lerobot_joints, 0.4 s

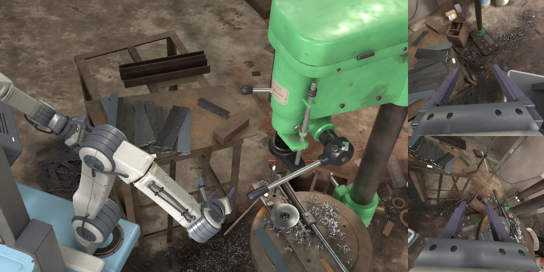R joints 92 6 123 59 74 26, 467 -486 889, 82 6 -57, 33 -87 38, 48. L joints -21 4 146 94 30 42, 562 -51 772, 26 -63 -73, -95 -31 -6, 80. Torso joints 459. Camera -418 -750 2160, 62 23 -75, 36 -93 1
{"right_j1.pos": 92.4, "right_j2.pos": 5.6, "right_j3.pos": 123.5, "right_j4.pos": 58.6, "right_j5.pos": 73.5, "right_j6.pos": 26.1, "right_grip.pos": 60, "left_j1.pos": -20.7, "left_j2.pos": 4.0, "left_j3.pos": 146.1, "left_j4.pos": 94.2, "left_j5.pos": 30.1, "left_j6.pos": 41.5, "left_grip.pos": 100, "t1.pos": 459.0}

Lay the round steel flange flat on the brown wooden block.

{"right_j1.pos": 73.7, "right_j2.pos": 4.1, "right_j3.pos": 114.4, "right_j4.pos": 33.2, "right_j5.pos": 53.0, "right_j6.pos": 34.5, "right_grip.pos": 50, "left_j1.pos": -20.7, "left_j2.pos": 4.0, "left_j3.pos": 146.1, "left_j4.pos": 94.3, "left_j5.pos": 30.1, "left_j6.pos": 41.4, "left_grip.pos": 100, "t1.pos": 459.0}
